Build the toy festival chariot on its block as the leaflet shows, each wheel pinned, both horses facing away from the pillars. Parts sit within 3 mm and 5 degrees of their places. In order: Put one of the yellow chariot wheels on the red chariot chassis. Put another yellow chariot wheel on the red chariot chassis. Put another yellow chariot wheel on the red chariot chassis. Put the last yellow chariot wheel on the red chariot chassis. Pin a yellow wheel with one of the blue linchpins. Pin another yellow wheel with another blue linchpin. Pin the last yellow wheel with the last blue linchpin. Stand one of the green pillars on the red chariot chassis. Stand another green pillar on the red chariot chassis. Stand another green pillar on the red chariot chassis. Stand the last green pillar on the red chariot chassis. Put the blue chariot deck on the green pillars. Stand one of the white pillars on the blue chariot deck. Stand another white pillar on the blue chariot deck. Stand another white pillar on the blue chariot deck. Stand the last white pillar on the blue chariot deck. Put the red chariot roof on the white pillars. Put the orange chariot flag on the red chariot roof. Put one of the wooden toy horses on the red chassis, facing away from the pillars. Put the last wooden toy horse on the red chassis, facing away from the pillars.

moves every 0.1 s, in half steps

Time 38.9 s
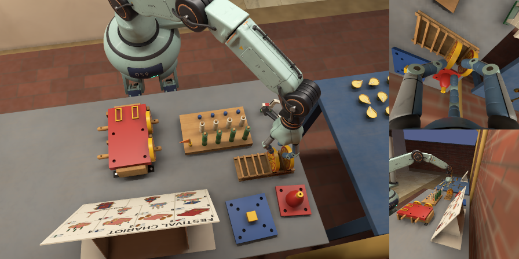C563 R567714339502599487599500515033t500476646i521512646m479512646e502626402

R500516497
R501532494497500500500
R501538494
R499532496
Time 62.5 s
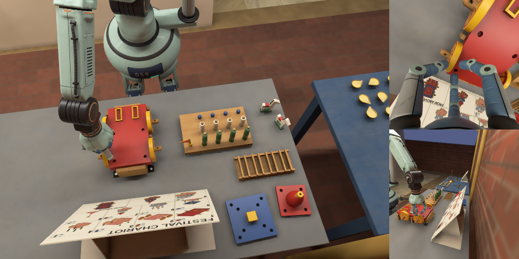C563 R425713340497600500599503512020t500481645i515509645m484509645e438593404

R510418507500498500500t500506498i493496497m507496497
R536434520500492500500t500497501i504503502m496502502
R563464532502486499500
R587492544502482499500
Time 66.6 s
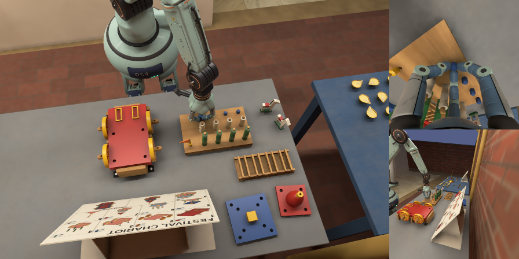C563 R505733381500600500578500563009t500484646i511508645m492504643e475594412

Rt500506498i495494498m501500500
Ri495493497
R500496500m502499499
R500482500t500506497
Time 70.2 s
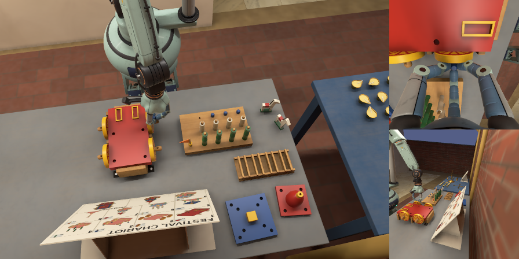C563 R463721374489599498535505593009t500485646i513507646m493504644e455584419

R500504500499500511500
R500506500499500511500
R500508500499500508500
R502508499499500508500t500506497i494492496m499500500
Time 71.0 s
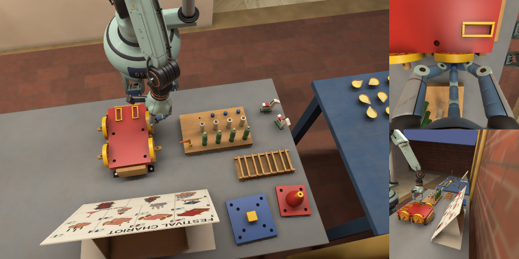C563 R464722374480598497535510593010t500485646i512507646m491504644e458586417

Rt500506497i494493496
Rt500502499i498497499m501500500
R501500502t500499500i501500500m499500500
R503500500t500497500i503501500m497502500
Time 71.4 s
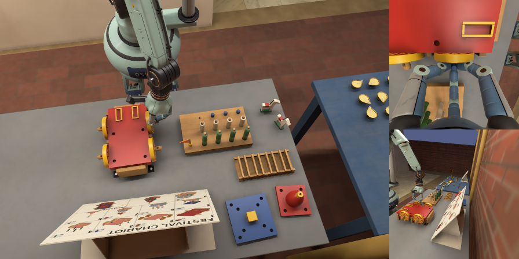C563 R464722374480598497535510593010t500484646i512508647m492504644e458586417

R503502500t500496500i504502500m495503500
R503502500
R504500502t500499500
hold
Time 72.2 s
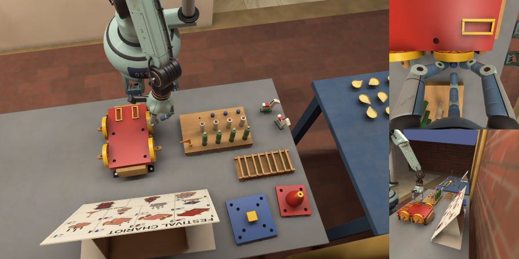C563 R465723374480598497535510593023t500480647i518511647m484509646e458586417

R502484499t500499500
R504468499500502500500m499501500
R518452504499506498500
R536442507499510496500
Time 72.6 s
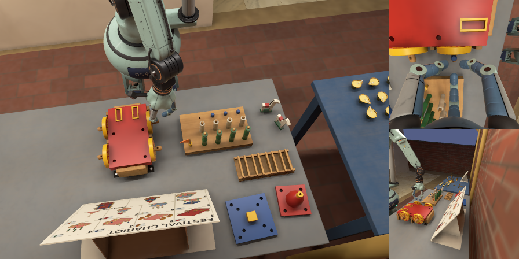C563 R467714374481598497538510592026t500479647i518511647m482510646e457583422

R565454513498518491500
R591478516499526488500
R606496517497532487500
R612506517499532486500
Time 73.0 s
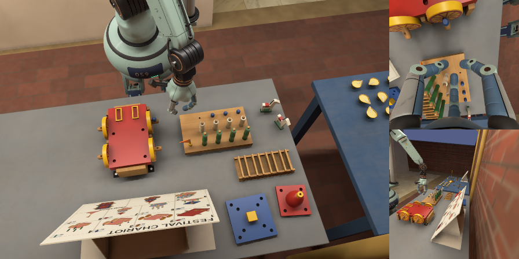C563 R488710378488599498556509582026t500479647i518511647m482510646e460582426

R613508519499532486500
R613506519499534486500
R600508519502530486500
R585510515503524488500
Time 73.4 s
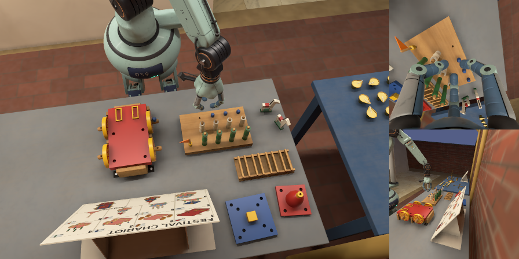C563 R511711382497600500574502567026t500479647i518511647m482510646e468585424

R557518509501516492500
R528526504501508494500
R508520501
hold
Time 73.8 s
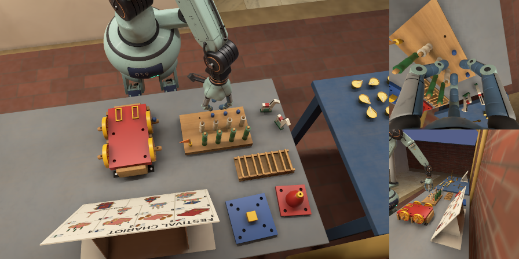C563 R517715383500600500578500563026t500479647i518511647m482510646e473587421

hold
R500500500
hold
R500512500
R500526500
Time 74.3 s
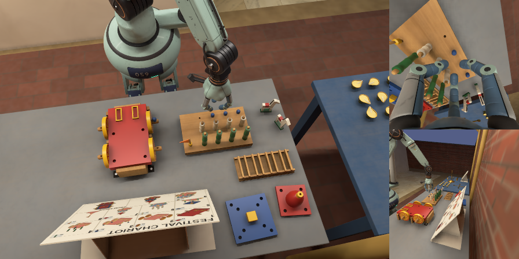C563 R517716383500600500578500563026t500479647i518511647m482510646e473588421

R502544499
R502556499
R500556500
R500548500
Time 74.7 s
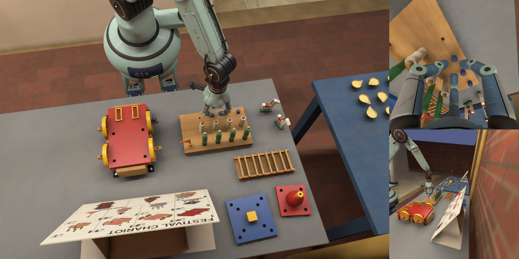C563 R517727383500600501577500563026t500479647i518511647m482510646e478593416

R500536500
R500526500
R498514501
hold
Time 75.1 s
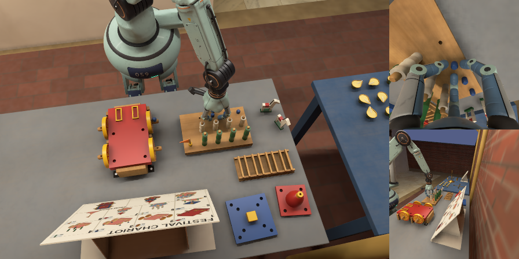C563 R517734383500600500578500563026t500479647i518511647m482510646e481597413

hold
Rt500504500i497498500m503499500
R502500499500502500500t500505500i495497500m504498500
Rt500505500
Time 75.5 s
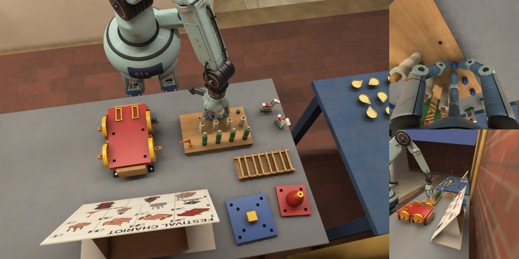C563 R517734383500600500578500563019t500483647i516509647m484509646e481597413

Rt500505500i495497500m504498500
Rt500502500i499499500m504498500
Rt500503498i495497497m503498498
Rt500506497i491494495m506496496
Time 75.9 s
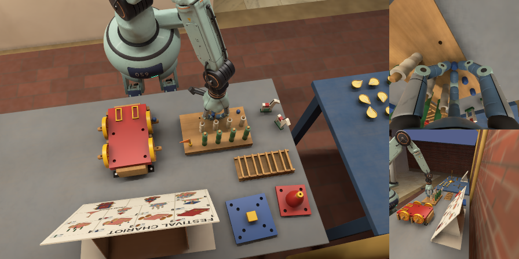C563 R517733383500600500578500562013t500484647i513508647m489507645e481597413

Rt500508495i489493493m508495494
Rt500508496m506496496
Rt500508496i491492495
Rt500507497i494492496m502499500
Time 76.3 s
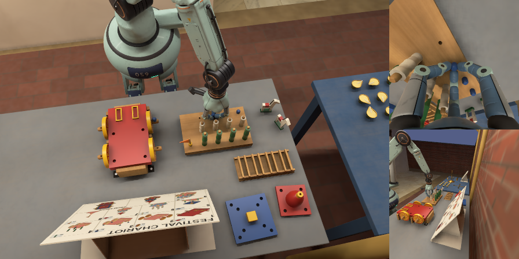C563 R517734383500600500578500562009t500485646i511509646m492504643e481597413

Rt500506498i496493497m500500501
hold
R500498500i495493497m501500500
R500484500
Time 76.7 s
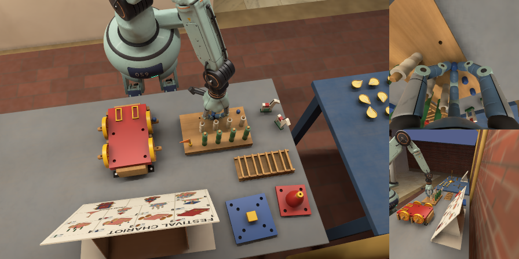C563 R517733383500600500578500562010t500485646i512509646m492505644e481597413

R501462502
R498434501i495492496m502499499
R495412496500498500500
R477418483500492500500t500507497i494491496m503498498
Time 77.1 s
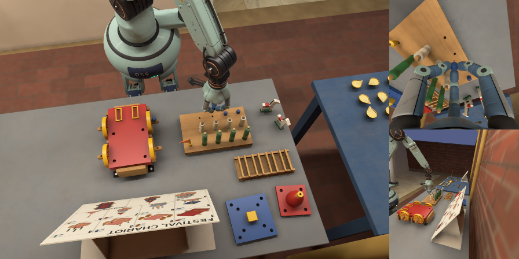C563 R516717382501600500577500564010t500485646i512508646m492505644e475589419

R454438467500486500500i493491495m503498498
R430466448501478502500t500508496i492490495m504497498
R410488433501472502500
R401500425500470500500m503498498
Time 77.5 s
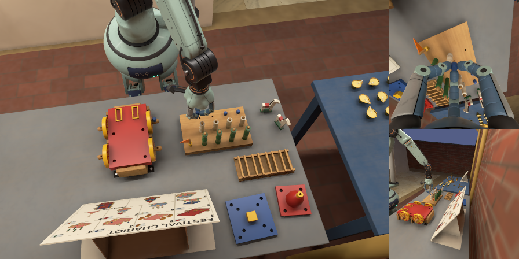C563 R502711372501600500567499574009t500485646i513508646m493504643e465585420

R400502423500470500500
R400502426498470501500
R400502426498468501500
R407502432498472501500
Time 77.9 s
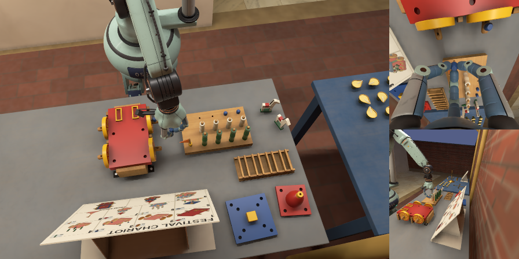C563 R480711356501600501548499588009t500485646i513508646m493504643e457587414

R421504440498476501500
R448516459498484501500
R474526480500492503500
R490522493
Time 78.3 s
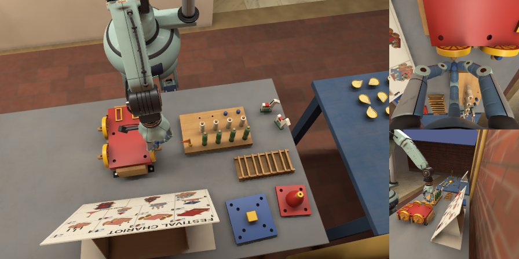C563 R468715347501600501536499593009t500485646i513508646m493504643e454591408

hold
Ri492489494
hold
hold
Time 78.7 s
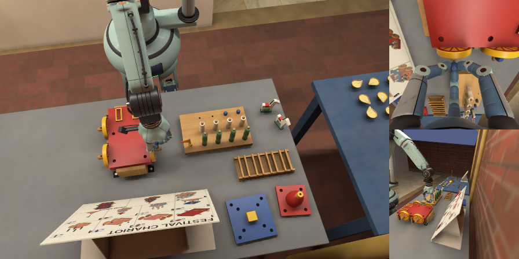C563 R468715347500600500536499593009t500485646i513507646m493504643e454591407

R499504498
R497508500497500500500
R496510501
R498510501m501498499
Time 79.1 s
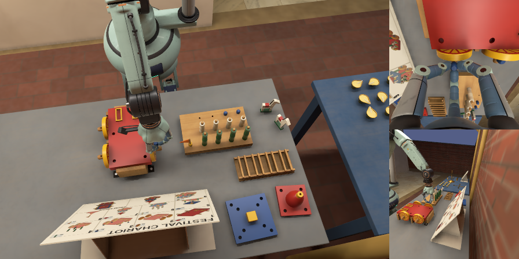C563 R467717346500600499536501593009t500485646i513507646m493504643e454592407

R500510500
R500510500
R500512500
R500510500500500503500
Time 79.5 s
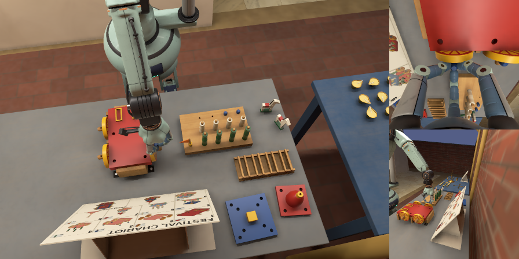C563 R467719346500600499536501593009t500485646i513507646m493504643e454593406

R500508500499498506500
R500506500499498508500
R500506500499500511500
R502506499499500511500
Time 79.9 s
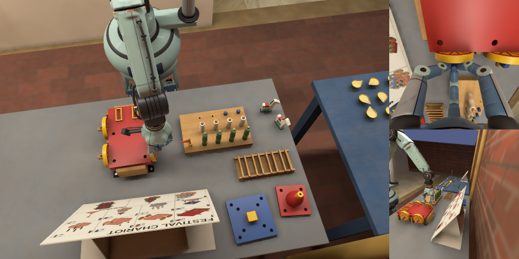C563 R467720347494600499536503593009t500485646i513507646m493504643e456593405

R502504499499500511500
R500504500499500511500
R500504500497500510500
R500506500497500510500
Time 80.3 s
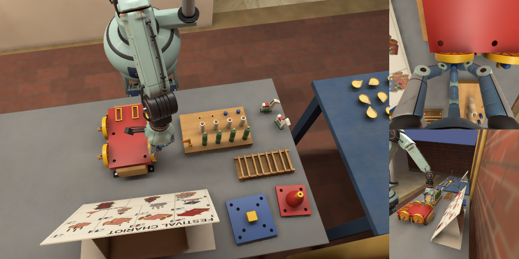C563 R467721346485599497535508593009t500485646i512507646m493504643e458594404

R500508500497500510500
R500508500499500508500
R500508500501500507500
hold
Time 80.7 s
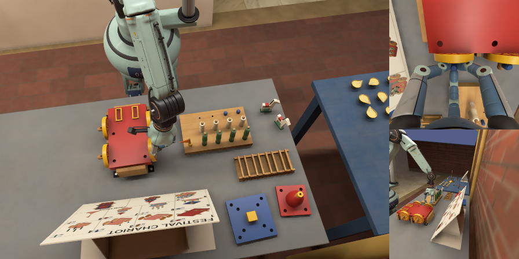C563 R467723347480598497535510593009t500485646i512507646m493504643e460596403

hold
hold
Rt500505498i497495498m501500500
R502500499t500501500i500499500m501500500
R503500500t500498500i502501500m498501500
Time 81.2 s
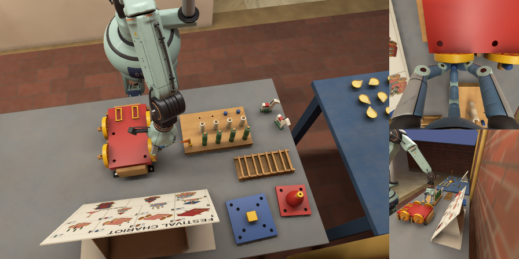C563 R468723347479598497535510593009t500485646i512508646m492504643e461596403

R503502500t500496500i504502500m496502500
R503500500t500496499m496502500
R503500500
R503500500
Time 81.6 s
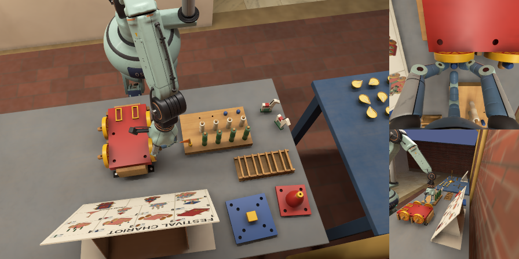C563 R468723347480598497535510593017t500481646i516510646m489506643e461596403

hold
Ri501500500m498501501
Rt500499501m496502502
R500496500i502501500m495503503
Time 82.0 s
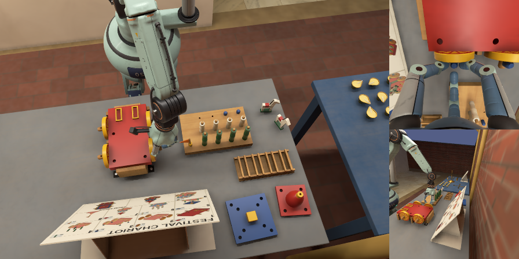C563 R468723347480598497535510593020t500480646i517510646m487507644e461596403

R500480500m495503502
R503460500
R517444509499506498500
R536440520498514497500m499501501
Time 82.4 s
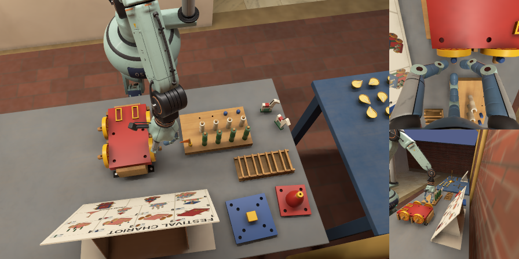C563 R470715347480598496537511592026t500479647i518511647m482510646e460592408

R564460537496524495500
R588486548495534491500
R603500555497538490500
R605504558497540490500
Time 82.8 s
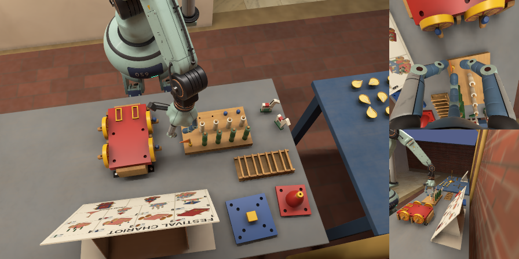C563 R488710357485599497557511581026t500479647i518511647m482510647e464589415

R606506559497542490500
R606504559497540490500
R608504558499540488500
R608506558499542488500
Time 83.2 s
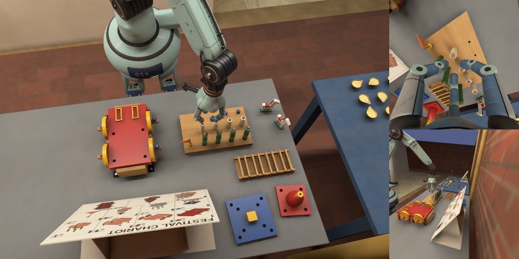C563 R512710370491600498580508560026t500479647i518511647m482510647e472589418

R608506558500542490500
R605506558500540490500
R594506553500536490500
R579508543501530492500
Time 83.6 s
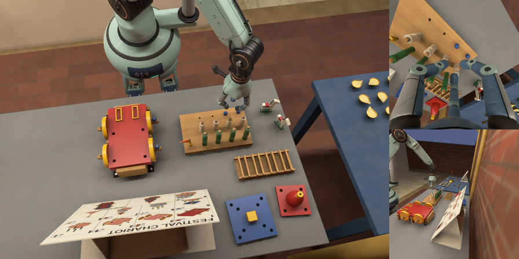C563 R534711383497600498594503533026t500479647i518511647m482511647e481591421

R552518528502520493500
R527526512502510496500
R508520504
hold
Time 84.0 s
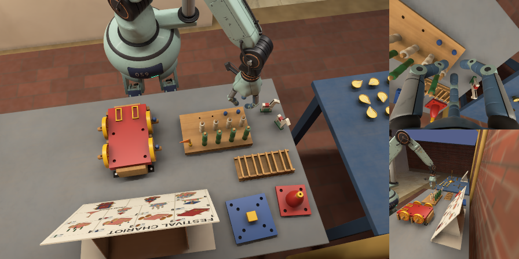C563 R542715387499600500597501524026t500479647i518511647m482511647e486594421

hold
hold
R502514499
R502532499
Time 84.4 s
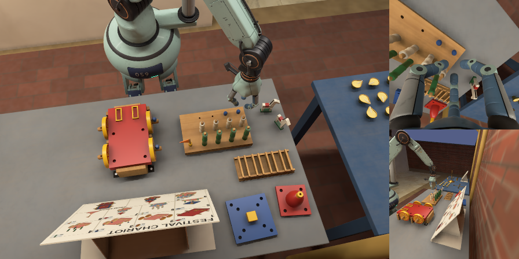C563 R542717387500600500597500524026t500479647i518511647m482511647e487595420

R500548500
R500556500
R500554500
R500546500
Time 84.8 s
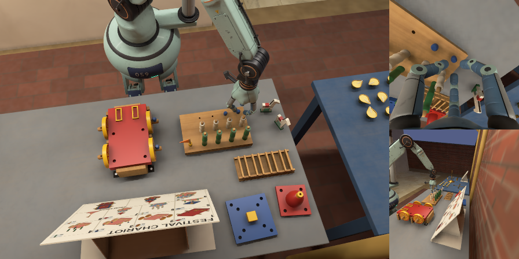C563 R542728387500600500597500524026t500479647i518511647m482511647e491600417

R500534500
R500524500
R500512500
hold
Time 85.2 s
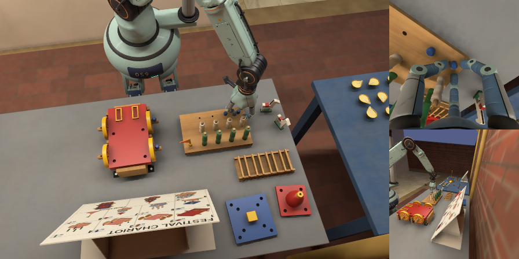C563 R542734387500600500597500524026t500479647i518511647m482511647e494603415

hold
Rt500506500i496497500m505497500
hold
Rt500506500i496497500m505497500
